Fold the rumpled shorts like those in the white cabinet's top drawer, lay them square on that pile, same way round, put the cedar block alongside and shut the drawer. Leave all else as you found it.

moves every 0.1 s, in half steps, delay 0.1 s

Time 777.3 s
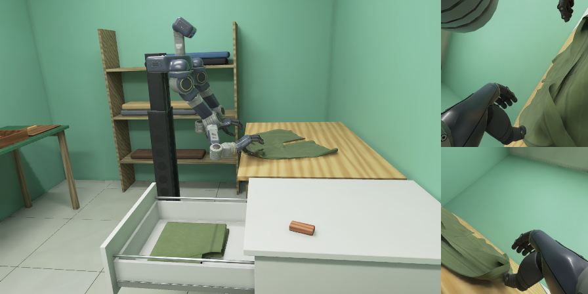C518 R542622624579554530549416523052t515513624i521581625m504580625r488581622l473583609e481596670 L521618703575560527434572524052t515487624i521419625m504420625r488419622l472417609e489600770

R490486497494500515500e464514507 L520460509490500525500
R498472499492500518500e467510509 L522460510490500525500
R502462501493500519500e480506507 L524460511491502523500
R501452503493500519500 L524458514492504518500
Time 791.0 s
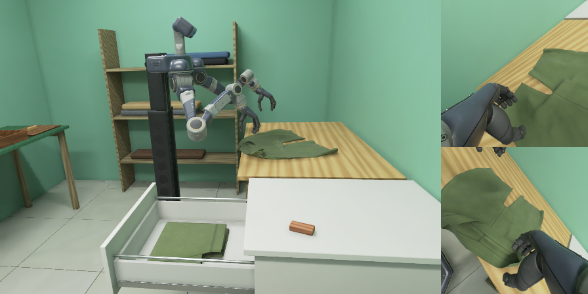C518 R534601640484599495596517524052t515513624i521581625m504580625r488581622l473583609e468585587 L568588710502600499400502508052t515487624i521419625m504420625r488419622l472417609e514575778

R568484458502508492500 L486520460501490505500
R573486457502508492500 L487520458501490505500e520496465
R578488453501508494500 L487520458501492505500
R581490452501506494500e532472493 L488520461499492506500
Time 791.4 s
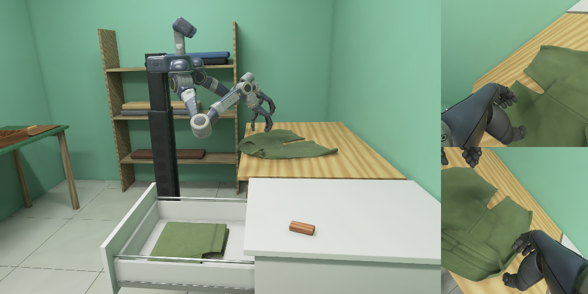C518 R552598629488599498598512518052t515513624i521581625m504580625r488581622l473583609e475580586 L565593700497600500400497500052t515487624i521419625m504420625r488419622l472417609e519574768

R573494457500506493500e528474495 L488518465499492506500
R562496464500506493500e525480501 L490514473500494504500
R547496471 L490510481501496503500
R533498480499502497500 L492508486501496503500
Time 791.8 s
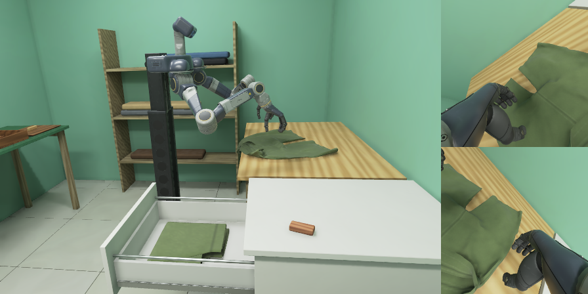C518 R566597621492600499599508515052t515513624i521581625m504580625r488581622l473583609e479575585 L563596694494600499400494496052t515487624i521419625m504420625r488419622l472417609e521575763

R517498491
L498500499
R499498502
hold
hold
